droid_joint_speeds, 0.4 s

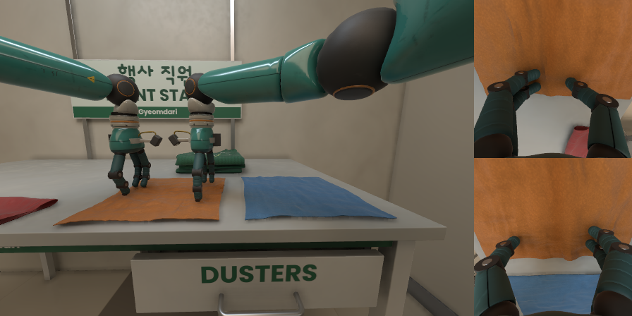R joints 114 14 -66 49 80 -93 58, 585 87 827, 1 0 -100, 100 1 1, 107, tips 0 -63 146, 12 62 147, -12 61 147. L joints 103 69 -75 85 -87 83 -140, 588 274 825, 2 0 -100, -100 0 -2, 39, tips 0 28 145, 12 -28 147, -12 -27 146. Torso joints 375. Base. Head 0 9. Camera 187 0 957, 99 0 -15, 0 -100 0

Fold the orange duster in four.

[0.00, 0.01, 0.00, 0.00, 0.00, 0.00, -0.01, 0.27, 0.000, 0.019, 0.000, 0.000, -0.015, 0.000, 0.000, -0.015, 0.000, 0.00, 0.01, 0.00, 0.03, 0.00, 0.00, 0.02, 0.69, 0.000, 0.000, 0.000, 0.000, 0.000, 0.000, 0.000, 0.000, 0.000, 0.000, 0.000, 0.000, 0.000, 0.00, 0.00]
